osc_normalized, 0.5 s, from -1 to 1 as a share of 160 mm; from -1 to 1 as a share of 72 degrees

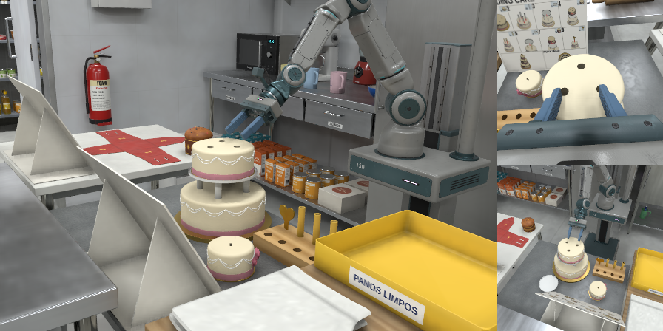R 679 -65 255, 82 2 -57, 3 -100 0, 59. Base. Camera 1429 991 557, -57 -77 -29, -81 59 2

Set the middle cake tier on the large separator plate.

[0.107, -0.019, -0.127, -0.005, 0.004, -0.007, -0.07, 0.000, 0.000, 0.000]
